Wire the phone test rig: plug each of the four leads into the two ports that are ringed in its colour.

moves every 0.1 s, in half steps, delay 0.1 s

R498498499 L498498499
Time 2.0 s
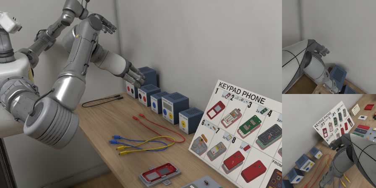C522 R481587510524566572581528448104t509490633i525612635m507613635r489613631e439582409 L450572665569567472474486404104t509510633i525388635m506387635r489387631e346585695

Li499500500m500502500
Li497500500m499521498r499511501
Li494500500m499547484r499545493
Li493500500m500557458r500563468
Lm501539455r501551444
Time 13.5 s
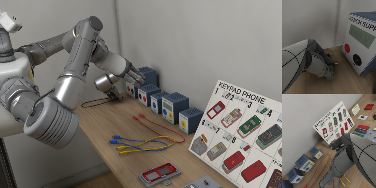C522 R481587509524566572581528448104t509490633i525612635m507613635r489613631e439582409 L456667645550583526547500412000t518460622i519439623m507453574r489456566e414571663

L497462501t501489496i502511495m500500497r500499497
L499460502t500489495m500500497r500499497
L499468502t500489495m500500497
L497484501t500489495m500499498r500499498
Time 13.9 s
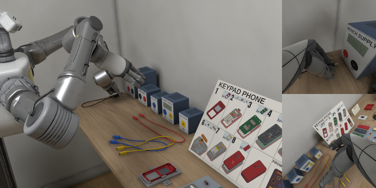C522 R481587509524566572581528448104t509490633i525612635m507613635r489613631e439582409 L456659645550583526547500412000t518460622i519439624m507453570r489455562e412566664

Lt500488495m500499498r500499499
Lt500488495m500499499r500499499
Lt500488495m500499499
L499488497498500499500t500488495
L502472492495498497500t500488495
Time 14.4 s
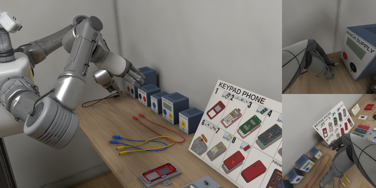C522 R481587509524566572581528448104t509490633i525612635m507613635r489613631e439582409 L456658645550583526547500412000t518460622i519439624m507452568r489454560e411565664

L507462474490498494500t500488495
L513464448484498491500t500488495
L520474427483498490500t500488495
L522492419483498490500t500488495
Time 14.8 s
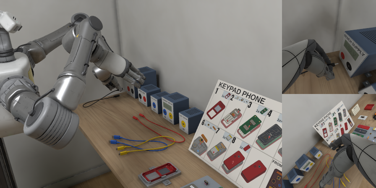C522 R481587509524566572581528448104t509490633i525612635m507613635r489613631e439582409 L459651637553582520548490413000t518460622i519439624m507451568r489454560e412562662

L531512423483498490500t501486495i503513493e536518463
L542528436485500490500t501483493i503516491
L550532459487500491500t501481491i503518489
L550528484491500495500t502478489i502520487
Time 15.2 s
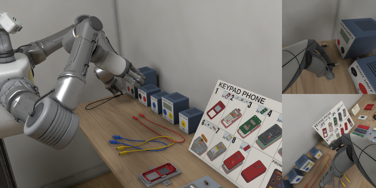C522 R481587509524566572581528448104t509490633i525612635m507613635r489613631e439582409 L467655621559580512548478415000t518460622i522440623m507451568r489454560e420567655

L542522503495500497500t502476488i501522486
L531514510t503475487i504523485
L517506510t502475487
L506502506t502477489i504521487
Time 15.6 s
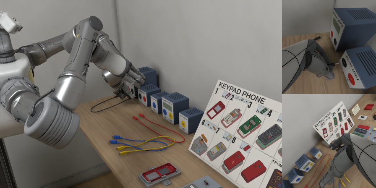C522 R481587509524566572581528448104t509490633i525612635m507613635r489613631e439582409 L475659621560580510548475416000t518460622i519440623m507451568r489454560e421570654

Lt501482492i503516491m500500499r500499499
Lt501487495i502510495
Lt500488495
L499498502t501488495i501510495
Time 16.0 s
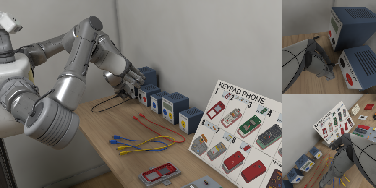C522 R481587509524566572581528448104t509490633i525612635m507613635r489613631e439582409 L476659622560579510547474416000t518460622i520440623m507451567r489453559e421570654

L504498505494500506500t500488495m500500501r500501501
L510498508491500511500t501488495
L512498511492500510500t501488495
L511498509t501488495
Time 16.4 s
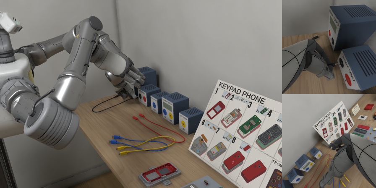C522 R481587509524566572581528448104t509490633i525612635m507613635r489613631e439582409 L477659622556583507549474417000t518460622i519440623m507451567r489454560e420571656

L510498508t501488495
L510498508t501488495
L506498506t501488495
Lt501488495
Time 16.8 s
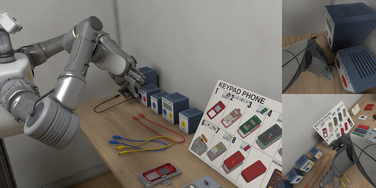C522 R481587509524566572581528448104t509490633i525612635m507613635r489613631e439582409 L480659624555583506549473417000t518460622i519440623m507451568r489454560e420571656

Lt501485494i503512494
Lt501483492i503515492
Lt501480491i502517490
Lt501481491i501518490
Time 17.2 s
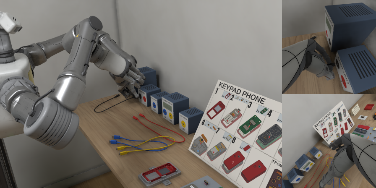C522 R481587509524566572581528448104t509490633i525612635m507613635r489613631e439582409 L480659624555583506549473417000t518460622i521439623m507451568r489454560e420571656

L504498505t503474486i503524484
L511498509t504467481i505529478
L514498512t504466479i506531476
L516500513t504465479
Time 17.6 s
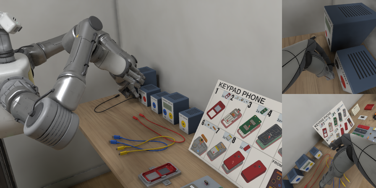C522 R481587509524566572581528448104t509490633i525612635m507613635r489613631e439582409 L481659624555583506549473417000t518460622i519439623m507451568r489454560e420571656

L517498514t504466479
L516500513t504466479
L512500511t504465479i507531476
Lt504465479
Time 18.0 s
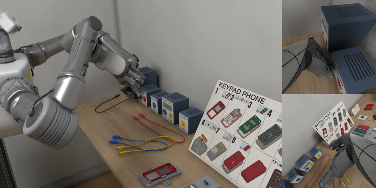C522 R481587509524566572581528448104t509490633i525612635m507613635r489613631e439582409 L483659626555583506549473417000t518460622i519439623m507451568r489454560e420572656

Lt504466479
Lt504465478
Lt504465478
Lt504465478
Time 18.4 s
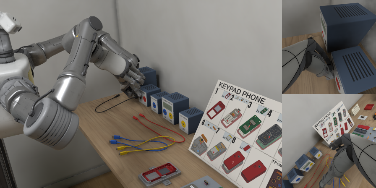C522 R481587509524566572581528448104t509490633i525612635m507613635r489613631e439582409 L484659626555583506549473417000t518460622i519439623m507451568r489454560e420572656

Lt504465478
Lt504465478
L498498503t504465478
L497498501t502476487i504522486
L497498501t500494498i501506498
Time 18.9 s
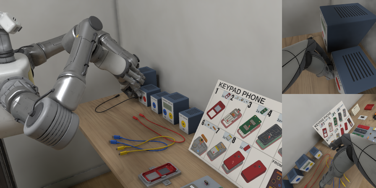C522 R481587509524566572581528448104t509490633i525612635m507613635r489613631e439582409 L483659626555583506549473417000t518460622i520439623m507451568r489454560e420572656

Lt500501500i499500500
Li499499500
Lt500501500i500499500
Lt500501500i500499500
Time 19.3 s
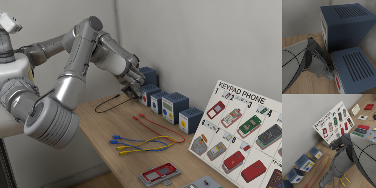C522 R481587509524566572581528448104t509490633i525612635m507613635r489613631e439582409 L483659626555583506549473417000t518461623i519438624m507451568r489454560e420571656

Lt499504500i499496500
Lt499507500i499492500m500501505r500502504
Lm500501506r500501506
Li500497500m500500506r500501506
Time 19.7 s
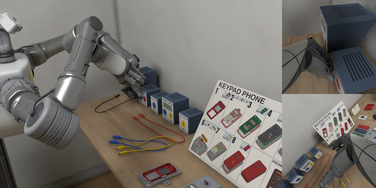C522 R481587509524566572581528448104t509490633i525612635m507613635r489613631e439582409 L484659626555583506549473417009t517467622i518431624m507452572r489455564e420572656

Lm500500506r500501506
Lm500500506r500501505
Lm500501505
Lm500500502
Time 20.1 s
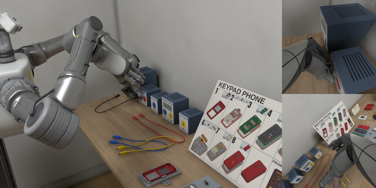C522 R481587509524566572581528448104t509490633i525612635m507613635r489613631e439582409 L483659626555583506549473417010t517468623i518431624m507453579r489456570e420572656

Lm500500501
hold
Lr500501501
L490498497
L470500484
L458500477
L469500483
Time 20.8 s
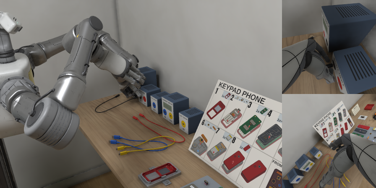C522 R481587509524566572581528448104t509490633i525612635m507613635r489613631e439582409 L480659624555583506549473417010t517468623i518431624m507453580r489457572e420571656

hold
hold
Lt501497500i500502500
Lt501494500i500505500
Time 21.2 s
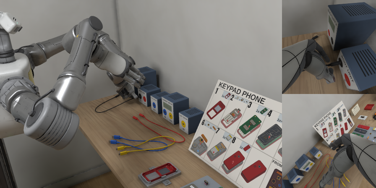C522 R481587509524566572581528448104t509490633i525612635m507613635r489613631e439582409 L478660622555583506549473417010t517468623i518431624m507453580r489457572e420571656

hold
Lt501494500i501505500
Lt501494500i501505500
Lt501494500i501505500
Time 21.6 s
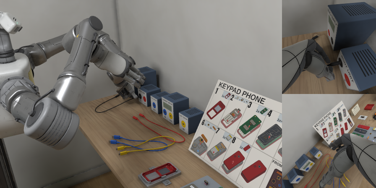C522 R481587509524566572581528448104t509490633i525612635m507613635r489613631e439582409 L478660622555583506549473417000t518461623i519436624m507453580r489457572e420571656

Lt501494500i500503500
Lt501495497i501505497r500500499
Lt501494497i501506496m500500498r500499498
Lt501492497i501510496m500500497r500499497
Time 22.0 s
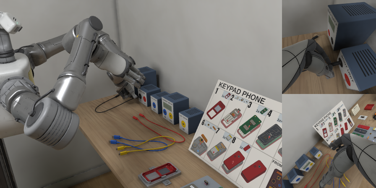C522 R481587509524566572581528448104t509490633i525612635m507613635r489613631e439582409 L478660622555583506549473417000t518458623i519438624m507453580r489457571e420571656

Lt501490497
Lt501489496i502510496m500500498r500500498
Lt501488495i502511495m500500498r500500498
L501500503t501488495i502512494m500500497r500499497
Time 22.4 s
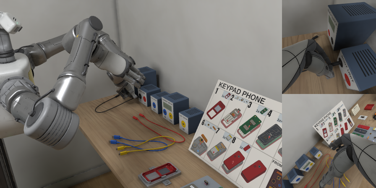C522 R481587509524566572581528448104t509490633i525612635m507613635r489613631e439582409 L477660622555583506549473417000t518458623i519439625m507453576r489456568e420571656

L508500507t501487494i502513493m500500497
L514498512t502486494m500500497r500499498
L519498515t502486494i503514493
L521500516t501485493i503515492
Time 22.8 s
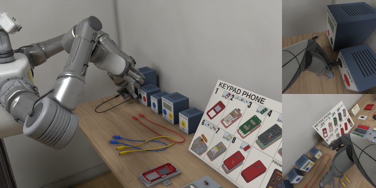C522 R481586509524566572581528448104t509490633i525612635m507613635r489613631e439582409 L478659623555583506549473417000t518458623i519439624m507453573r489455565e420571656

L523502517t502484493
L519502515t502483492i503516491
Lt502482492m500500501
L512502511500498500500t502481491i502517490
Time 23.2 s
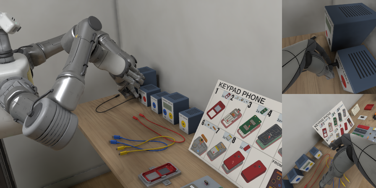C522 R481587509524566572581528448104t509490633i525612635m507613635r489613631e439582409 L481659624555583506549473417000t518459623i525439624m507453573r489455565e420572656

Lt503480491i498518490
Lt503479490i499518490
Lt503478489i502519489
L496500503t503477489m500500499
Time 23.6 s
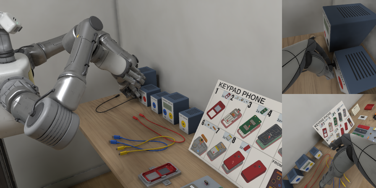C522 R481587509524566572581528448104t509490633i525612635m507613635r489613631e439582409 L482659625555583506550474417000t518459623i520439624m507453573r489455565e420572656

L495498502t503476489i503520488
Lt504476488i503521487
Lt502484493i501515492
L496498500t501496498i501504498
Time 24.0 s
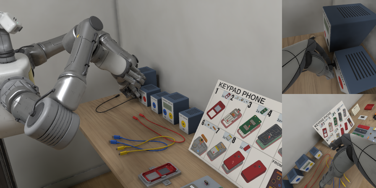C522 R482587509524566572581528448104t509490633i525612635m507613635r489613631e439582409 L482659625555583506550473417000t518459624i519439624m507453572r489455565e420571656

Lt500500499i502500500
Lt500501500i502499500
Lt500501500i501498500
Lt500501500i500498500
Lt500504500i500496500
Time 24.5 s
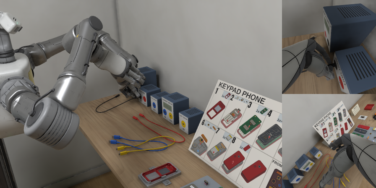C522 R481587509524566572581528448104t509490633i525612635m507613635r489613631e439582409 L481659625555583506550474417000t518461623i521437625m507453572r489455565e420571656

Lt499508499i499494499m500500503r500501502
Li498494499m500500505r500501504
Lm499500506r500501505
Lt500501500i498499500r500501504
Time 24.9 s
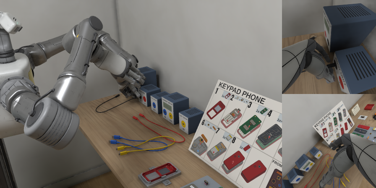C522 R481587509524566572581528448104t509490633i525612635m507613635r489613631e439582409 L481659625555583506550474417010t517468623i519431624m507453577r489456569e420571656

Lm500500503
L495494502
L486480501m500500501r500500501
L477464501
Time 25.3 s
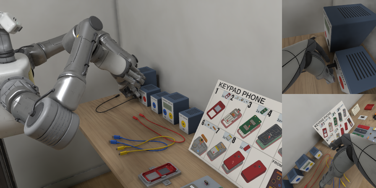C522 R482587509524566572581528448104t509490633i525612635m507613635r489613631e439582409 L480658625555583506550473417010t517468623i518431624m507453580r489457571e419570656

L473452503
L465450510502496501500e481464510
L443454525508484502500e479462509
L423462540515474506500
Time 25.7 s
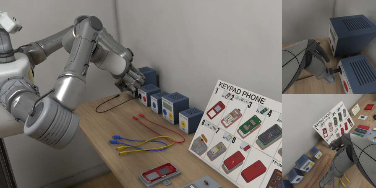C522 R481587509524566572581528448104t509490633i525612635m507613635r489613631e439582409 L472648627554583511553475419010t517468623i518431624m507453580r489457571e415563659

L415480551517468510500
L414500555519468511500
L417518555519466511500e499500502
L425530550517468511500e507500492
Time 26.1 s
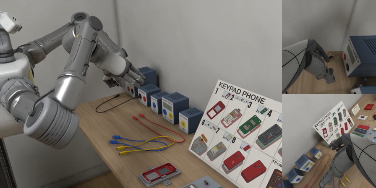C522 R481587509524566572581528448104t509490633i525612635m507613635r489613631e439582409 L455647638544584532571489431010t517468623i518431624m507453580r489457571e412560662

L442538539515472510500e514516492
L460542526511478509500
L477540517508484507500
L488532509
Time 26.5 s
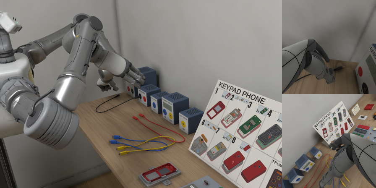C522 R481587509524566572581528448104t509490633i525612635m507613635r489613631e439582409 L446655645533583545582499443010t517468623i518431624m507453580r489457571e414565661

L494516503
L496504500
hold
hold
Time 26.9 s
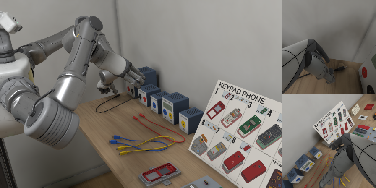C522 R481587509524566572581528448104t509490633i525612635m507613635r489613631e439582409 L445657645532583546582499443010t517468623i518431624m507453580r489457571e415566661

L507510513
L517520528
L523530538499498502500
L523536538
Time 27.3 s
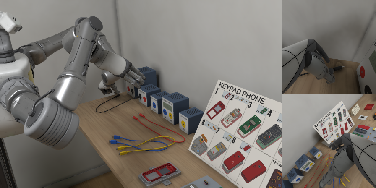C522 R481587509524566572581528448104t509490633i525612635m507613635r489613631e439582409 L448661650531583546583500444010t517468623i518431624m507453580r489457571e415569662

L517536528
L509530516
L502522508
L498514503
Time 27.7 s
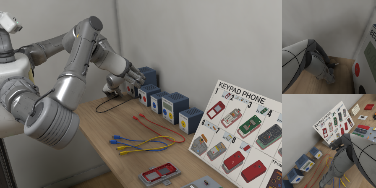C522 R481587509524566572581528448104t509490633i525612635m507613635r489613631e439582409 L451668654531583546583500444010t517468623i518431624m507453580r489457571e416574662

L497506501
hold
Lt500498500i500502500
Lt501495500i501505500
hold
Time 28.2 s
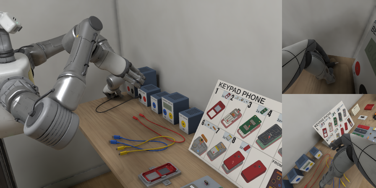C522 R481587509524566572581528448104t509490633i525612635m507613635r489613631e439582409 L451668654531583546583500444007t517466622i519433624m507453580r489457571e416574662

Lt501496500i500505500
Lt501496500i500505500
hold
Lt500501500i499500500
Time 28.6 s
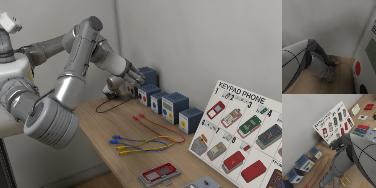C522 R481587509524566572581528448104t509490633i525612635m507613635r489613631e439582409 L451668654531583546583500444001t518462622i519437624m507453580r489457571e416574662

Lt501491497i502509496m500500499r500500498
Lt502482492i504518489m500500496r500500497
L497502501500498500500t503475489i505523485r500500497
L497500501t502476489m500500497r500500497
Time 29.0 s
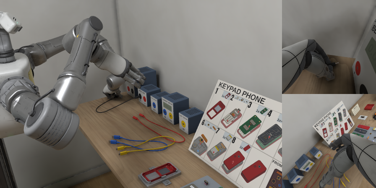C522 R481587509524566572581528448104t509490633i525612635m507613635r489613631e439582409 L451669654531583546583500444000t518460621i519440622m507453577r489457569e416574662

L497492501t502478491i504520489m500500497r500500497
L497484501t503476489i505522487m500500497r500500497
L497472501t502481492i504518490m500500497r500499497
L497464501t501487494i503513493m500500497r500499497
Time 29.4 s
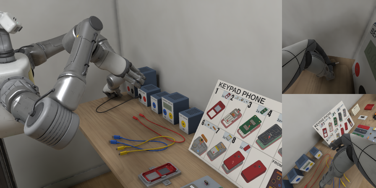C522 R481587509524566572581528448104t509490633i525612635m507613635r489613631e439582409 L451666654531583546583500445000t518460622i519440623m507453573r489456565e415573662

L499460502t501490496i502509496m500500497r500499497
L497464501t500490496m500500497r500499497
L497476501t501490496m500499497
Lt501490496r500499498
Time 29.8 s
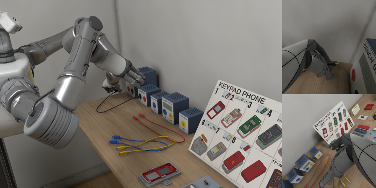C522 R481587509524566572581528448104t509490633i525612635m507613635r489613631e439582409 L451659654531583546583500445000t518460622i520439623m507453569r489455561e413568663

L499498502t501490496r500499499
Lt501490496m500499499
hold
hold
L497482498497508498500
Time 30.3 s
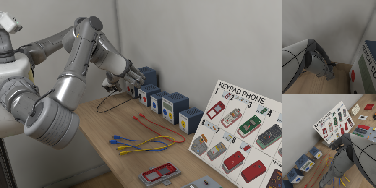C522 R481587509524566572581528448104t509490633i525612635m507613635r489613631e439582409 L451659654531583546583500445000t518460622i520439623m507451567r489454560e413568663

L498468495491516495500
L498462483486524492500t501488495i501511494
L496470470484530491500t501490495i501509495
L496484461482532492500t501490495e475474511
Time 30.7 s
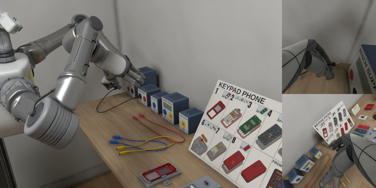C522 R481587509524566572581528448104t509490633i525612635m507613635r489613631e439582409 L451653651539585536575493435000t518460622i519439623m507451567r489454560e407561666

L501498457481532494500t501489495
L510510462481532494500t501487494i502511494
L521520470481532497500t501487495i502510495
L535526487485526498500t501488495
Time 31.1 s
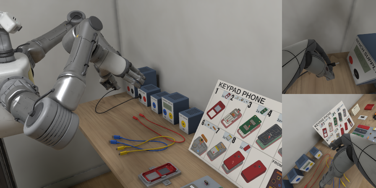C522 R481587509524566572581528448104t509490633i525612635m507613635r489613631e439582409 L454654641549586514558480421000t518460622i519440623m507451567r489454560e403560669

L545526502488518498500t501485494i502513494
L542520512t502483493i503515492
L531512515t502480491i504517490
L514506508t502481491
